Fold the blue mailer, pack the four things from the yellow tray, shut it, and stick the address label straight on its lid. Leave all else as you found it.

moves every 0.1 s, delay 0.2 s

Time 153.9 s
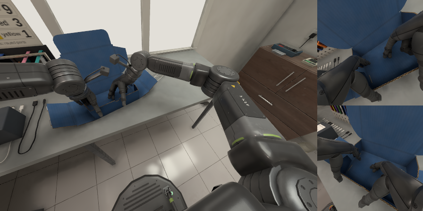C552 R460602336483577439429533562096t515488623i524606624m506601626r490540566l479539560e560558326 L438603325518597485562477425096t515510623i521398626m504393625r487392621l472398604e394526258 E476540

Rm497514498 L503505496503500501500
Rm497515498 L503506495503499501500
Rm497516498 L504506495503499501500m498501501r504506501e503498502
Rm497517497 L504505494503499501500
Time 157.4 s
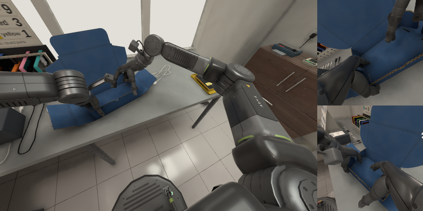C552 R471586341484586451411509545096t515488623i524606624m506607626r490540566l479539560e570554324 L440605323513599491563485424079t522489622i521398625m504393625r488395622l472397603e395524258 E476540

R527490520516486508500
R527492521517487507500e517501495
R527493521517487507500e516501495
R526493519516488507500e514500496
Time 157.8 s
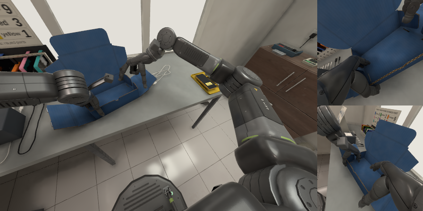C552 R481582349483592466404493528096t515488623i524606624m506607625r490540566l479539560e577556322 L440605323513599491563485424079t522489622i521398625m504393625r488395622l472397603e395524258 E476540

R523493517514489506500e511504496
R517495512510492504500e507503497
R509497506506495502500
hold
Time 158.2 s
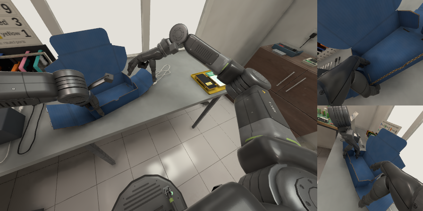C552 R490579356479596482402481511096t515488623i524606624m506607625r490540566l479539560e583556320 L440605323513599491563485424079t522489622i521397625m504393625r488395622l472397603e395524258 E476540

hold
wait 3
R498499498
hold
hold
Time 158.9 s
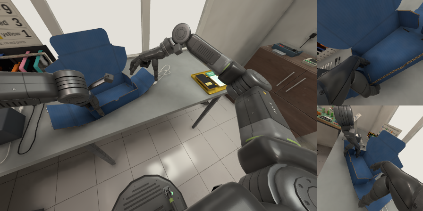C552 R491579357479596484402480507096t515488623i524606624m506607625r490540566l479539560e584556319 L440605323513599491563485424080t522489622i521397625m504393625r488395622l472397603e395524258 E476540

hold
R505499494500502500500 L499502496499502498500
R511499489501504501500 L498502494499505498500
R515499486502505501500 L497502493499508498500
